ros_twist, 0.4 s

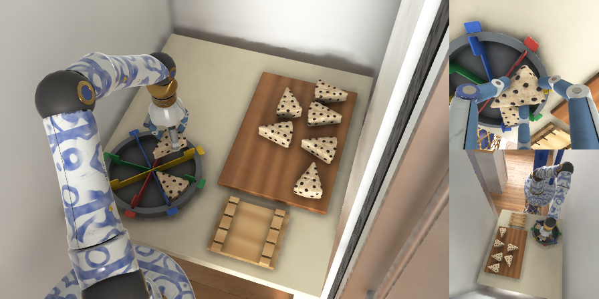R 550 115 87, 0 0 -100, 11 -99 0, 49, tips 0 -33 147, 28 16 146, -28 16 146. Base. Camera -169 -293 1167, 54 20 -82, 30 -95 -3

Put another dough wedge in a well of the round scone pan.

twist: {linear: {x: 0.001, y: -0.002, z: -0.072}, angular: {x: -0.01, y: -0.02, z: 0.01}}
gripper: {position: 0.034}
thumb: {thumb_x: 0.000, thumb_y: 0.000, thumb_z: 0.000}
index: {index_x: 0.000, index_y: 0.000, index_z: 0.000}
middle: {middle_x: 0.000, middle_y: 0.000, middle_z: 0.000}
cmd_vel: {linear: {x: 0.000, y: 0.000}, angular: {z: 0.000}}
